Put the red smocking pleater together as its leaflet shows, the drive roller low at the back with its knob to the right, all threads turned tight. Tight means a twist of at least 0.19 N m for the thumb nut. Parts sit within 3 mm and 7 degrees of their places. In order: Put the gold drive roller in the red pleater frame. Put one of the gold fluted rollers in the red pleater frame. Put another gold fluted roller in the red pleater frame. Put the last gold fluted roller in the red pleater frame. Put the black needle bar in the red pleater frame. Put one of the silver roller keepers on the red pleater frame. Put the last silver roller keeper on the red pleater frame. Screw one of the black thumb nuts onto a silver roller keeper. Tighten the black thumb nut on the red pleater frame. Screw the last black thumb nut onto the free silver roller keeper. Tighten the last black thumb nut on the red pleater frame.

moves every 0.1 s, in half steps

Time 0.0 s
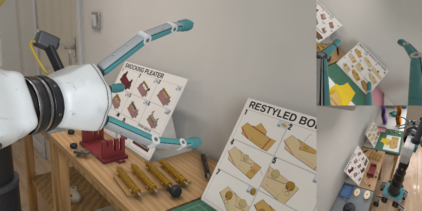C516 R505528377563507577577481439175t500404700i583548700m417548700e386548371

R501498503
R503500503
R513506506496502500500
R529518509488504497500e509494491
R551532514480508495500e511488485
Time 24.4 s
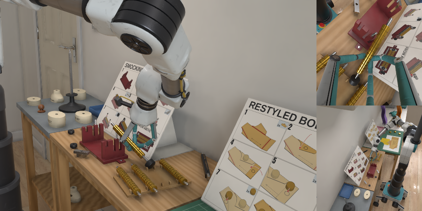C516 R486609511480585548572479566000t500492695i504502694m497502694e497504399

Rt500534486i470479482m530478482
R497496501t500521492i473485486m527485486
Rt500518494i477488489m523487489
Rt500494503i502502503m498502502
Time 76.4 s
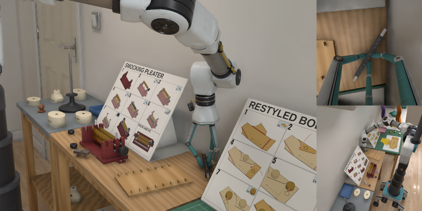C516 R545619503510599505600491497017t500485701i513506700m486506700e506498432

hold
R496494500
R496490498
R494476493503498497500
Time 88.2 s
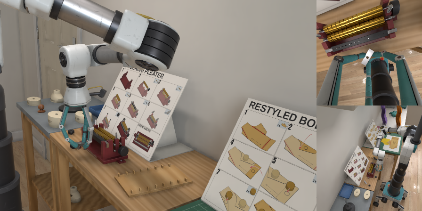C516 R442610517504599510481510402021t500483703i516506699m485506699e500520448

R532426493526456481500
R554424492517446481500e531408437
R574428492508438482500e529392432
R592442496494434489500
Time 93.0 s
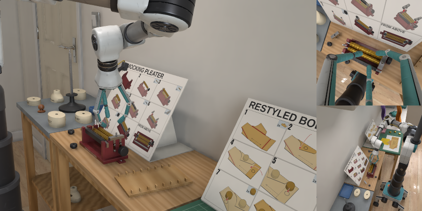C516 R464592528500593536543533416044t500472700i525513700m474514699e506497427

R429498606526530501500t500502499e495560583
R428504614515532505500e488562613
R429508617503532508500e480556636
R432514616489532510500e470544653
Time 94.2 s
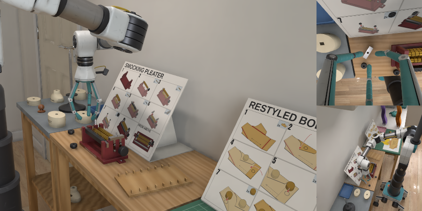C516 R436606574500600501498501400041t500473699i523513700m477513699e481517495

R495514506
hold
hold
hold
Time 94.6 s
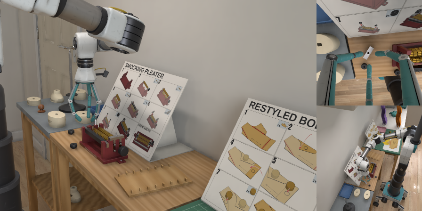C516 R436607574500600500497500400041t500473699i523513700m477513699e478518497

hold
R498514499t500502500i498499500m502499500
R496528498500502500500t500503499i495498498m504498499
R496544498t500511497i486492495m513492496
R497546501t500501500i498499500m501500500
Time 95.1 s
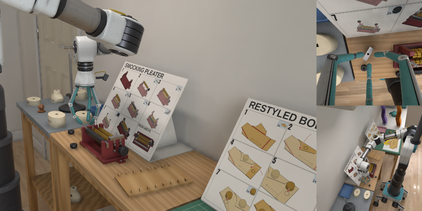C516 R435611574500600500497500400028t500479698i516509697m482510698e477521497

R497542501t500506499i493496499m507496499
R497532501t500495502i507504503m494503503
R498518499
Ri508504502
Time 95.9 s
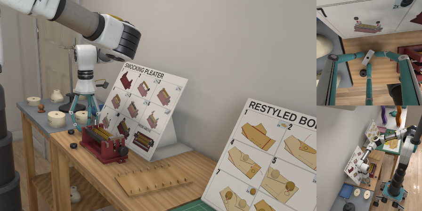C516 R435618574500600500497500400034t500477699i521512699m480511700e476524497

hold
Rt500513499
Rt500515498i497497500m503498499
Rt500515497i496494499m505496498
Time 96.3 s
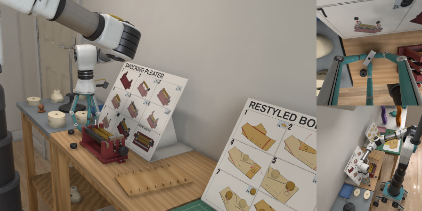C516 R435618574500600500497500400023t500488701i517513700m483513700e476524497

Ri495490499m506493497
R498500499i494486497m506488496
Ri493483496m507484495
Ri492481494m507482495
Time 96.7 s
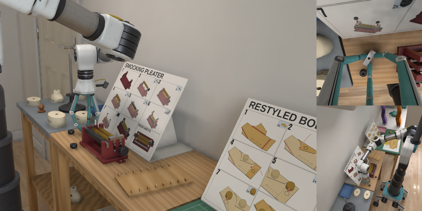C516 R435618574500600500497500400021t500487701i516510700m485510699e476524497

hold
hold
R499500502
R499496502
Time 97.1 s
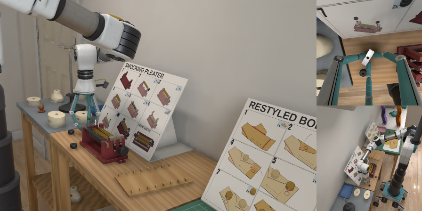C516 R435618574500600500497500400021t500484702i516507699m485507699e476524497

R497482501504498500500
R498466499511496501500
R500450491522490501500
R505446485530484501500
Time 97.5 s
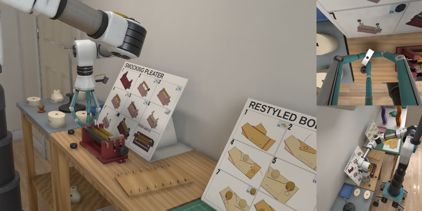C516 R436612574499600509500509400021t500483702i516506699m485507699e480522494

R508444473535478501500
R512442464536474499500
R518438451534468498500
R526436439532462497500
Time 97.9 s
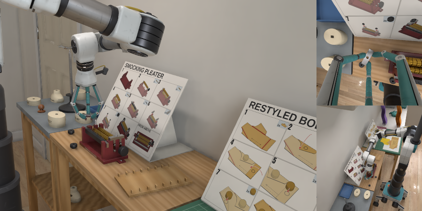C516 R438601568497595530518530406021t500483702i516506699m485507699e492517478

R536438426520454496500
R542446418507450494500
R542466422491454496500
R536488435481462498500
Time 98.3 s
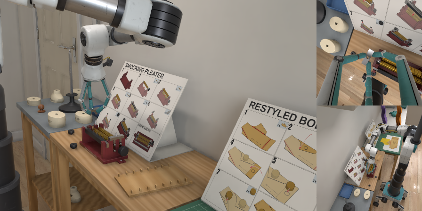C516 R446593554490594532544533417021t500483702i516506699m485507699e502509460

R525512459478472499500
R514526480480482500500
R503522493
R498510499494496499500
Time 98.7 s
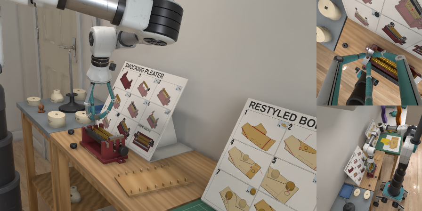C516 R449597549487597521553524419021t500483702i516506699m485507699e502507460

hold
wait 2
R498500499
R500502496499502502500
R501502494
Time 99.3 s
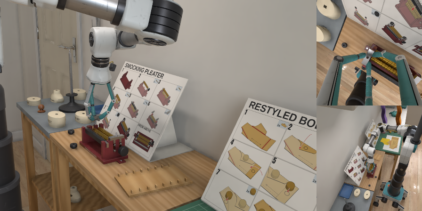C516 R449597549487597520553524419021t500483702i516506699m485507699e502508460

R500502496
R498502499
R497504501
hold
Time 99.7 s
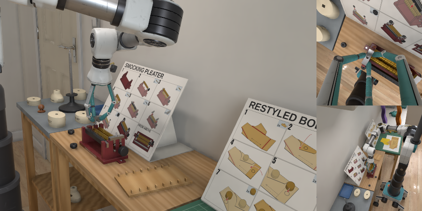C516 R449598548487597520553524419021t500483702i516506699m485507699e502508459

R497502501
R496504500
R496506500
R497508501
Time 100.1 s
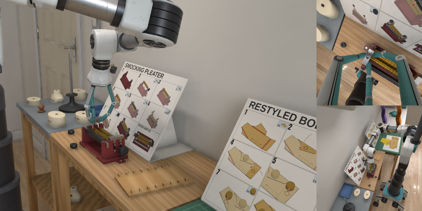C516 R449599548487597520553524419021t500483702i516506699m485507699e502509459

R497510501
R497510501
R497510501
R497508501
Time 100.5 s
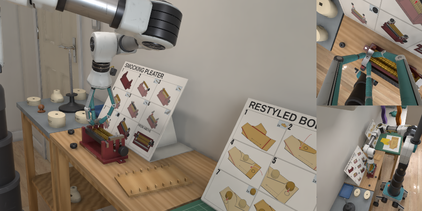C516 R449601548487597520553524419021t500483702i516506699m485507699e501510459

R497510501
R497508501498500499500
R497504503494500495500
R496500505490500493500
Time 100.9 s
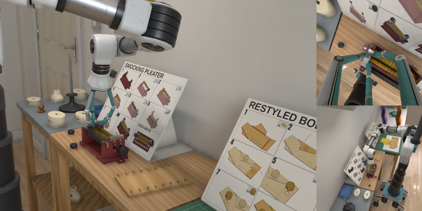C516 R449603548487597519553522418021t500483702i516506699m485507699e501511460

R496500505489500491500
R496500505492500494500
R497500501495500496500
hold
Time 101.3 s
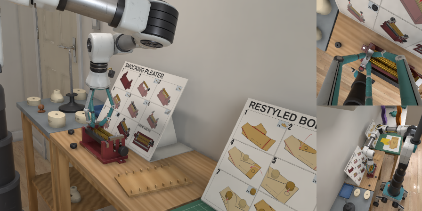C516 R449603548491599513554516417021t500483702i516506699m485507699e500509465

hold
hold
hold
Rt500509498i500502501m500501501
R497496501t500501500i500501500m500501500
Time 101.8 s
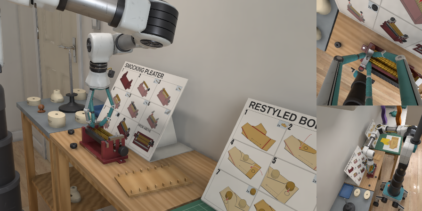C516 R449603548492599513554516417022t500483703i516508700m485508699e500509466

Rt500499500i501500500m499500500
R498492499t500498499i502499499m499499499
R499478497503498499500t500498500m498500500
R501462494505492498500t500498500i503500500m497501500
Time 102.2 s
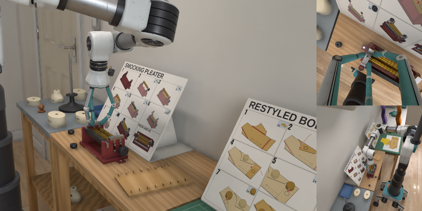C516 R449601548492599514555516418026t500480703i518507699m483508699e500508465

R495450487514482493500t500490498i507505500m492504500e519464469
R488444479523468488500i508507501m491506501
R472444470528456482500t500495498i505505501m494504501
R456450462528446478500t500501499i500502500m499502500
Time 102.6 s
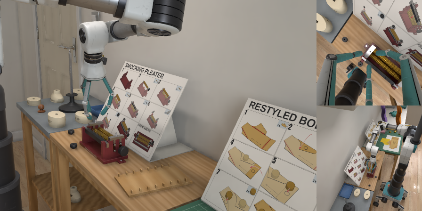C516 R447591544495596527572522434045t500471700i526514700m475514700e504502459

R436468457521434474500i497500500m502500500
R425488457511426470500
R424516465498424471500t500501500
R432536475486426472500e478482587
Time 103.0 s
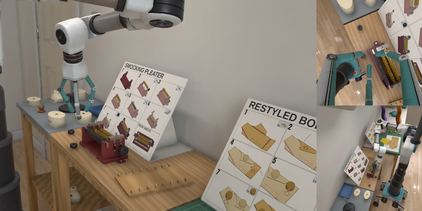C516 R435591537499595531596510474041t500473700i523513700m477514699e504497462

R450552488477432478500e474484591
R468558498471440482500
R485558504468448488500
R496556509468456492500
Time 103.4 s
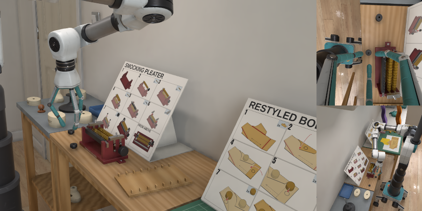C516 R430601536501599514599498510040t500473700i523513700m477514700e498495479

R503550512470464497500
R506544511476472500500
R503528508484484501500
hold
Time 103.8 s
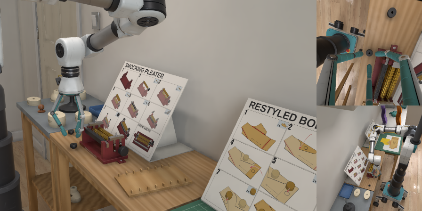C516 R431609537500600500597500526040t500473700i523513700m477514699e494498486

hold
hold
hold
R497512501t500501500i499499500m501499500
R497528503501500498500
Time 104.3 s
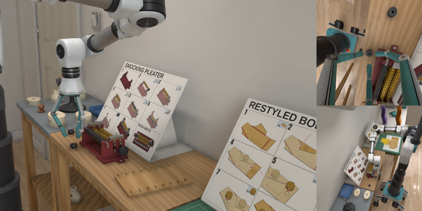C516 R431610536500600500597500526039t500474700i522513700m477513699e493499486

R497544503
R497548503
R497542501
R497532501
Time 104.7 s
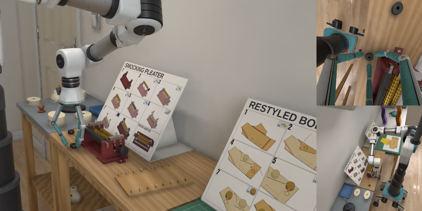C516 R431618537500600500597500526038t500474700i522513700m478513699e492504487

R497520501
hold
hold
hold
Rt500503500i497499500m502499500
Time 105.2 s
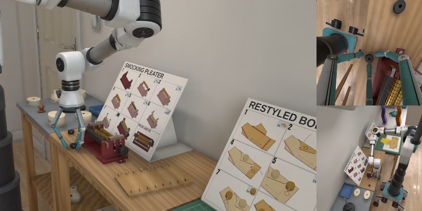C516 R430620537500600500597499526038t500474700i521512700m478513699e491506487

Rt500509500i493496500m507496500
Rt500503499i497498499m503498499
Rt500512496i485491495m515491495
Rt500504500i497498500m503499500
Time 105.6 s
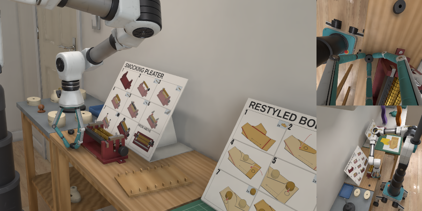C516 R430620537500600500597499526021t500482698i514508698m485508698e491506487

Rt500499501i500500501m500501501
Rt500509497i487492495m513493495
Rt500520491i473484487m527484487
Rt500526489i467481483m533481483
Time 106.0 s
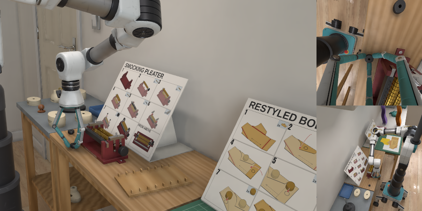C516 R430620537500600500597499526019t500484697i513508698m486508698e491505487

Rm532481484
Rt500523491
Ri468480483
hold
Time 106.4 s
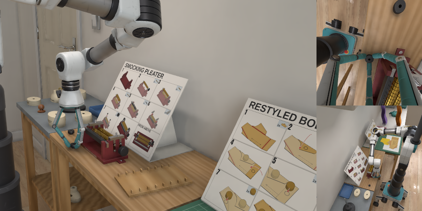C516 R430620537500600500597499526019t500485697i513508698m486508698e491506487

hold
R498478499503496497500
R497456497509490495500
R498434490518482490500
